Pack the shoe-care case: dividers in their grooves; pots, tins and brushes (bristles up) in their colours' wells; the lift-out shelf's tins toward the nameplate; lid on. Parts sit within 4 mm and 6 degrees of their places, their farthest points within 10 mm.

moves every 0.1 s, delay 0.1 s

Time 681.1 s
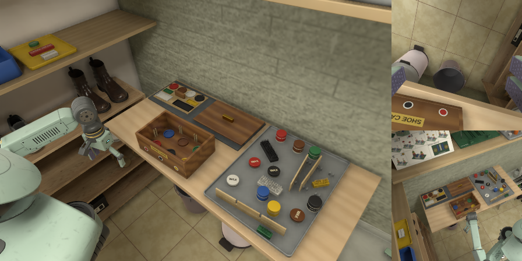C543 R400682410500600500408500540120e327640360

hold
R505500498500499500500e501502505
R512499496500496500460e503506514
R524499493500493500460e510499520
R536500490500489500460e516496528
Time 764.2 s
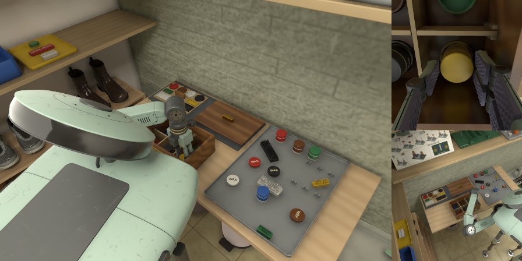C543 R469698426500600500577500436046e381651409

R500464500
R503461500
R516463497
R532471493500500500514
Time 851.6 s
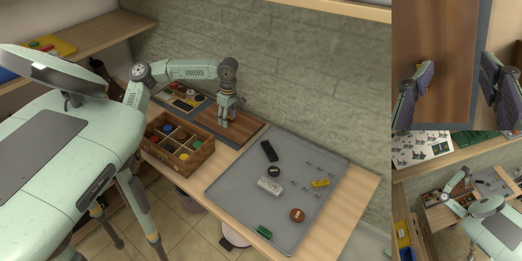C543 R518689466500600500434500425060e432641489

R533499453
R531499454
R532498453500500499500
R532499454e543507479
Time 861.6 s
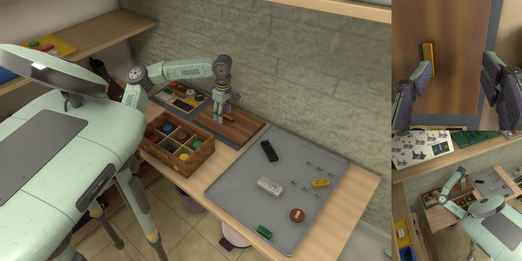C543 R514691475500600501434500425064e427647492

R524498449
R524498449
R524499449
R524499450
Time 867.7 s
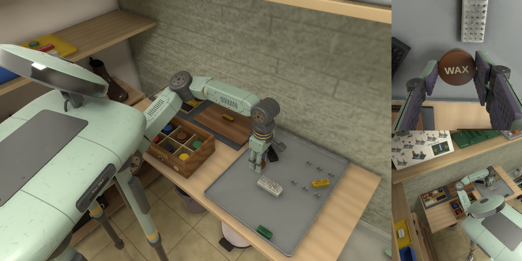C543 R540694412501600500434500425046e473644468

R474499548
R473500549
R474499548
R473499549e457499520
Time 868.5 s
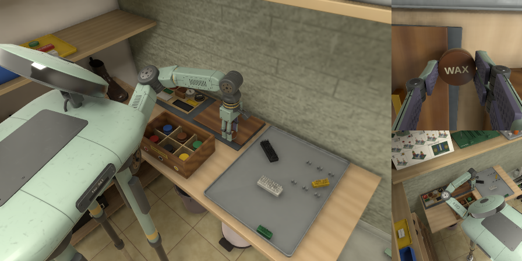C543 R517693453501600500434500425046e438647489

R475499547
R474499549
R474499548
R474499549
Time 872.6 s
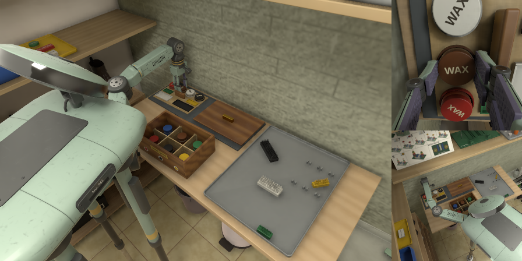C543 R459705560500600500434500425048e398659494

hold
R500497500
R500492500
R500484500
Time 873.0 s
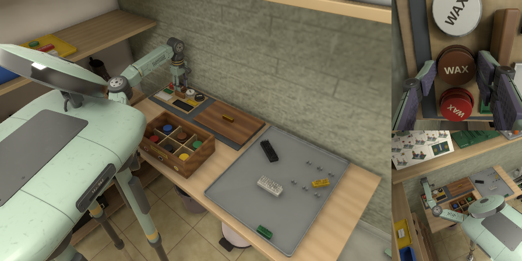C543 R459705560500600499434500425053e399659494

R501475500
R504470491
R509468476
R513474462500499501483
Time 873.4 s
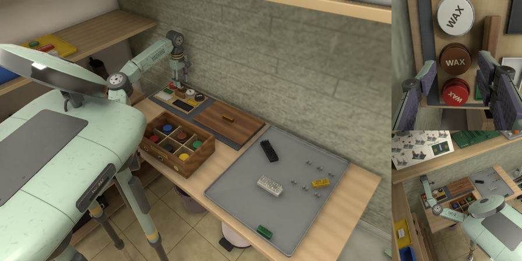C543 R461694557501600500434500425053e400655494

R516482454
R518489450500500500500
R519493448
R519495449
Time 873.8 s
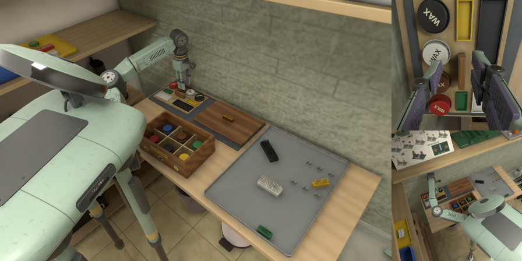C543 R468687537500600501435501424036e394649491

R519495448
R519495448
R519495447
R520496448499499500500
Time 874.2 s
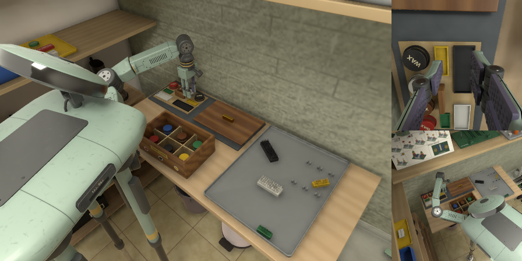C543 R476685516500600501435501424036e392646489

R520496448
R519495448
R519495448
R520495448
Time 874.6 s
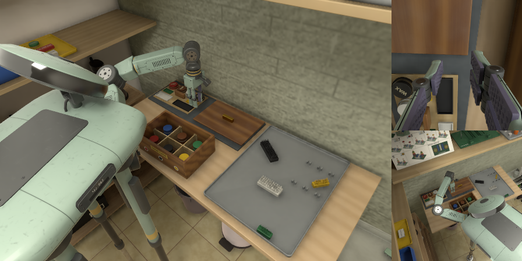C543 R484683493500600501435501424036e395642488

R520495448
R519495448
R519496448e527497502
R520497448e533503505
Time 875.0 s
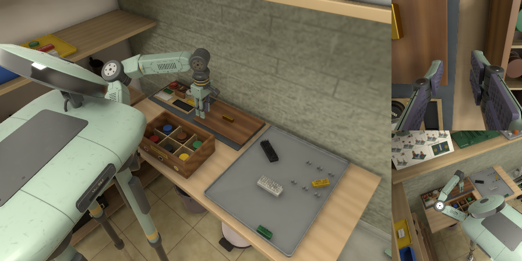C543 R492680471500600501435500424036e403636487

R520499449e535500502
R519499448e540504502
R518499449e541502498
R519501449499499500500e541496493
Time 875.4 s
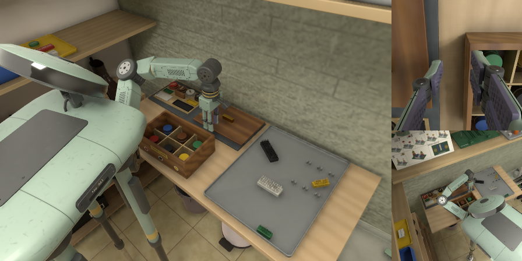C543 R500680449500600500435500424036e419637488

R519502449e545501493
R519502449e547502490
R519503450e548505487
R519504449e549506483
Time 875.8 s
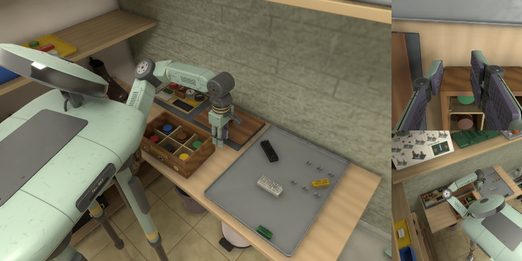C543 R509681427499600500436500423036e439636485

R519505447e547501478
R519505450500500499500e545503476
R519504449e548508473
R519504448e544505469
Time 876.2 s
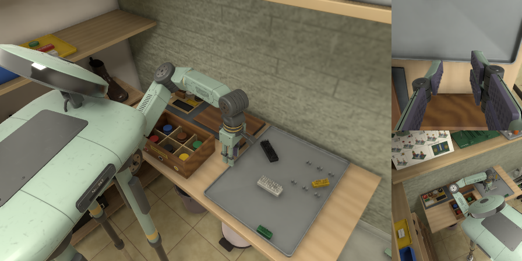C543 R517682405500600501436500423036e459638476

R519505448
R519505449499499499500
R519504449
R520504449e536511460
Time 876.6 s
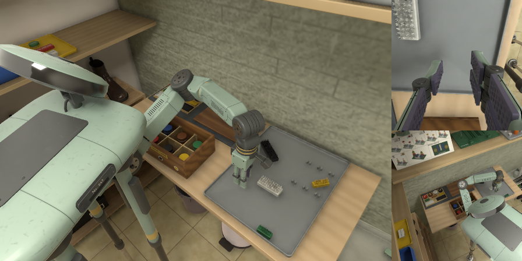C543 R525685383500600500437500422036e477638461

R520504448e536515457
R519506450e528509456
R518506451
R516511458
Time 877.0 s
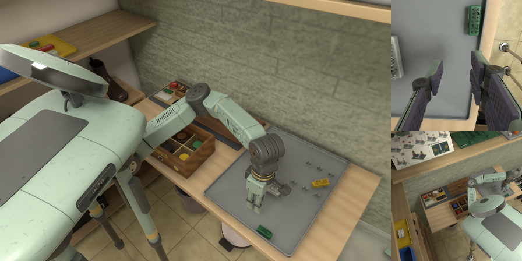C543 R533687361499600500437500422036e491641442

R512521470
R508524484
R504518494
R501509499
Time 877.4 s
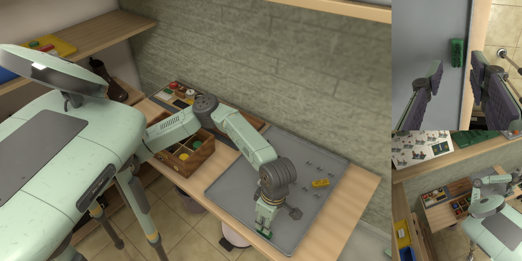C543 R537695349500600500437500422036e497645429

R500504501
hold
hold
hold
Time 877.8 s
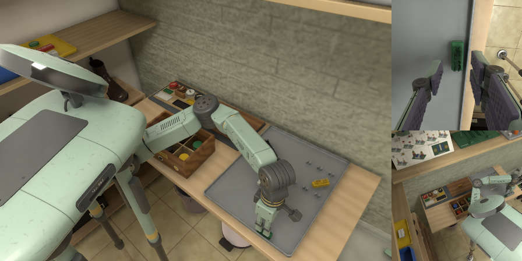C543 R538696349500600500437500422036e497646430

R500505500
R499510499
R499516500
R500518500500501500500
R501517500
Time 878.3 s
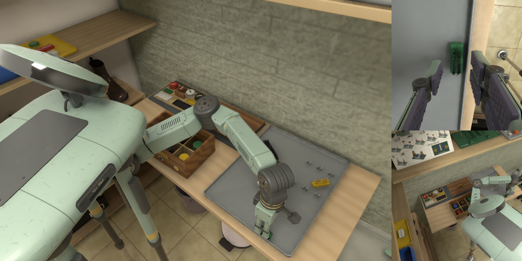C543 R537700349500600500437500422036e498648430

R500512500
R499506500
hold
hold
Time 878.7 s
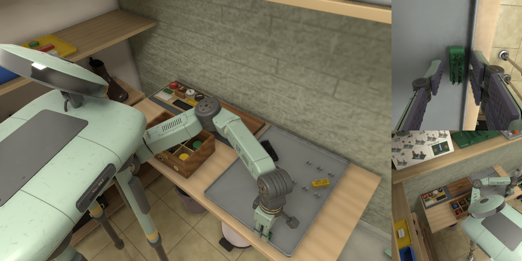C543 R537705349500600500436500423036e498650431

R501500500500500500473
hold
hold
hold
hold
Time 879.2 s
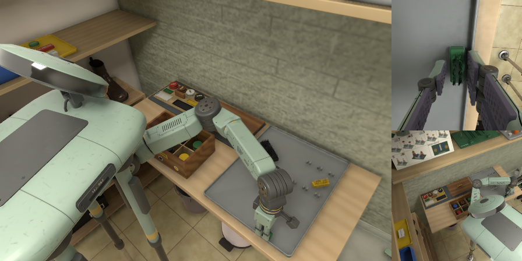C543 R537705349500600500436500423023e498650431

hold
hold
hold
R501501502
R503501503
